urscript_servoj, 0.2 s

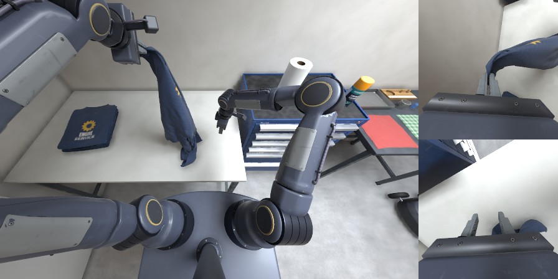R joints 1 50 27 91 -50 55 -21, 520 -72 962, 9 4 -100, -94 33 -7, 46. L joints 20 -4 42 89 -36 52 -65, 507 207 1378, 79 0 -61, -61 0 -79, 4. Torso joints 587. Base. Head 0 57. Camera 42 0 1587, 54 0 -84, 0 -100 0
servoj([0.0238, 0.8687, 0.4662, 1.5851, -0.8694, 0.9613, -0.3687]) # right
rq_move(149) # right
servoj([0.3535, -0.0639, 0.7385, 1.5562, -0.6338, 0.9071, -1.1365]) # left
rq_move(246) # left
set_torso([0.587])
set_base([0.000, 0.000, 0.0000])
set_head([0.0000, 0.9992])

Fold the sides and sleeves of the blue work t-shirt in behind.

servoj([-0.0254, 0.9169, 0.4472, 1.5630, -0.8666, 0.9367, -0.2086]) # right
rq_move(156) # right
servoj([0.3542, -0.0658, 0.7369, 1.5586, -0.6310, 0.9022, -1.1372]) # left
rq_move(255) # left
